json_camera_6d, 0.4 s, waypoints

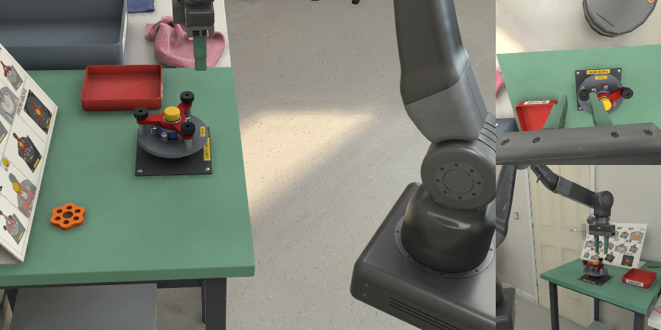R -87 -195 1312, -2 77 64, 11 64 -76, 34. Base. Camera 1705, 3 -77 -64
{"arm": {"position": [-0.087, -0.195, 1.312], "rotation": [0.994, -0.056, 0.094, 0.108, 0.639, -0.761], "gripper": 0.034}, "base": [0.000, 0.000, 0.000]}

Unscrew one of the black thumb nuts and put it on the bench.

{"arm": {"position": [-0.116, -0.180, 1.306], "rotation": [0.989, 0.114, -0.092, -0.144, 0.634, -0.760], "gripper": 0.034}, "base": [0.000, 0.000, 0.000]}
